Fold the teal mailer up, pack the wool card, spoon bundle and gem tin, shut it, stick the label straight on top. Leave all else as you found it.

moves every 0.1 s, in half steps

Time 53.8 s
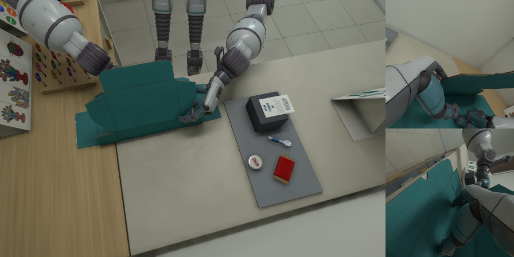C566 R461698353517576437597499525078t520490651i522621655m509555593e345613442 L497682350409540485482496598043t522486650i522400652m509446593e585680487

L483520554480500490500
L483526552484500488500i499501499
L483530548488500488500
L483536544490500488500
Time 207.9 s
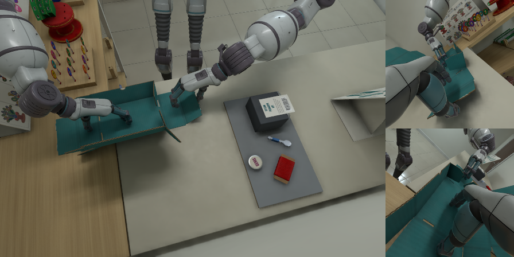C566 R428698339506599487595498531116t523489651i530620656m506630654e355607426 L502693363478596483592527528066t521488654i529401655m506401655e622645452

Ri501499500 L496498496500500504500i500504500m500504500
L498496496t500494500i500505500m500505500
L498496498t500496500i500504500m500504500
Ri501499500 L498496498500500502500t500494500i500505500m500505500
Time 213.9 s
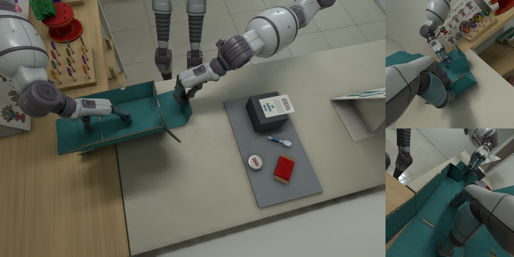C566 R428698339506599487595498531116t523489651i530620656m506630654e355608426 L501688363479596479592526528000t523450650i529433653m507432653e622644452

Ri501498500
Ri501497500
Ri501495501
Ri501494502
Ri501493502
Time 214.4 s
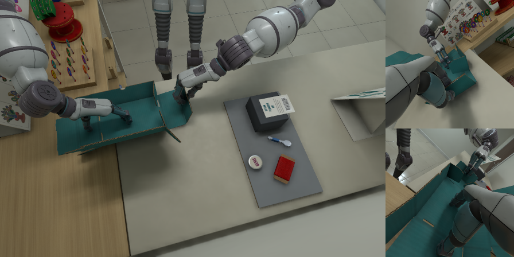C566 R428698339506599487595498531116t523489651i530620656m506630654e355608426 L501688363479596479592526528000t523450650i529433653m507432653e622644452

hold
Ri501497500
hold
hold
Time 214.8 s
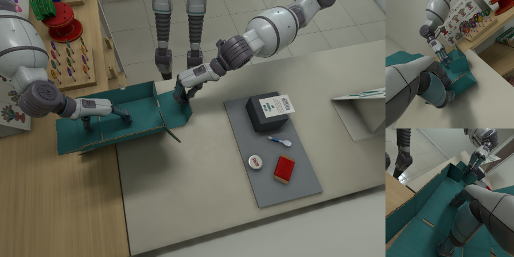C566 R428698339506599487595498531116t523489651i530620655m506630654e355608426 L501688363479596479592526528000t523450650i529433653m507432653e622644452

Ri501494502
Ri501493502
hold
Ri501497500 L496492496502500496500
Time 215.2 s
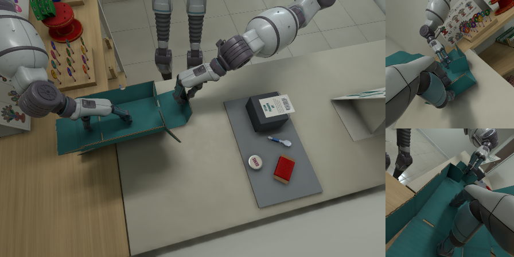C566 R428698339506599487595498531116t523489651i530620656m506630654e355608426 L501688363479596479593526528000t523450650i529433653m507432653e622644452

L486470494504500488500
L472452490506500478500
Ri501495501 L460448485508500470500
Ri501494502 L454452483510500466500
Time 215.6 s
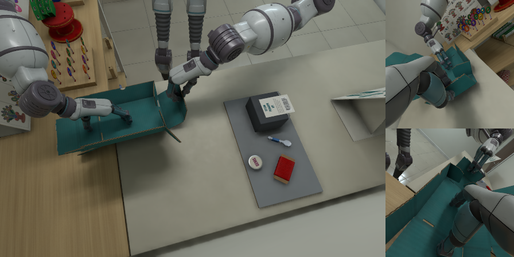C566 R428698339506599488595498531116t523489651i530620656m506630654e355608426 L495679361494599484595510528000t523450650i529433653m507432653e616643442

L448458483510500464500
L444462481510500464500
Ri501497500 L440468481510500464500
Ri501498500 L436472479510500464500t502478491i500518493
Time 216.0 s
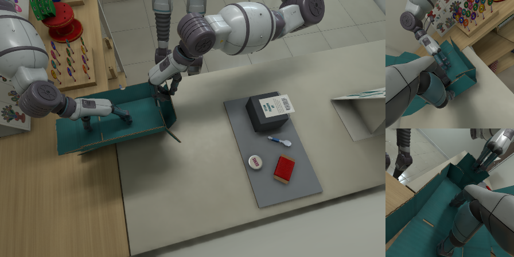C566 R428698339506599488595498531116t523489651i530620656m506630654e355608426 L485673358518598492595485528000t523450650i529433653m507432653e600639422

Ri501499500 L434478479508500466500
Ri501497501 L442482481506500472500
L464490490504500484500
hold
